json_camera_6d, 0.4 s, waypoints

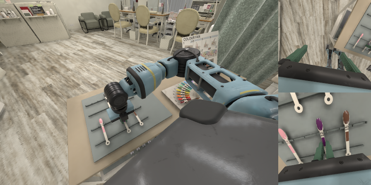R -80 147 490, 2 68 74, 87 -37 32, 9. L -403 144 118, 0 68 73, 79 -44 41, 110. Base. Head -37 47. Camera 485, 0 -68 -73
{"right": {"position": [-0.080, 0.147, 0.490], "rotation": [-0.494, -0.634, 0.596, 0.870, -0.375, 0.322], "gripper": 0.009}, "left": {"position": [-0.403, 0.144, 0.118], "rotation": [-0.607, -0.582, 0.541, 0.794, -0.444, 0.414], "gripper": 0.110}, "base": [0.000, 0.000, 0.000], "head": [-0.652, 0.820]}

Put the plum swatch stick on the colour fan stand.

{"right": {"position": [-0.080, 0.139, 0.481], "rotation": [-0.487, -0.637, 0.598, 0.873, -0.370, 0.317], "gripper": 0.000}, "left": {"position": [-0.403, 0.144, 0.118], "rotation": [-0.607, -0.582, 0.541, 0.794, -0.444, 0.414], "gripper": 0.110}, "base": [0.000, 0.000, 0.001], "head": [-0.651, 0.820]}
